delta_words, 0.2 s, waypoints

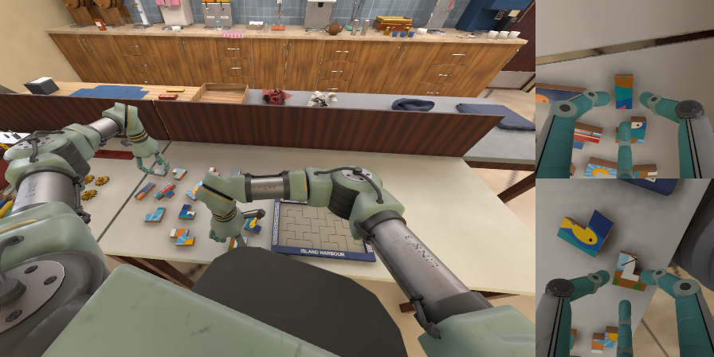R -106 543 235, 0 100 0, -33 0 -94, 46, tips 0 -31 147, 27 16 147, -27 16 146. L -469 545 547, 0 100 1, -28 0 96, 46, tips 0 31 147, 27 -15 147, -27 -16 147. Base. Head 19 48. Camera 589, 0 75 66, 100 0 0

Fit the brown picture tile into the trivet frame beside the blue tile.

R right 1 up 1 near 1 open 1t500500500i500500500m500500501 L right 2 near 1 open 1t500500500i501499500m500499500 B500500500 E500500
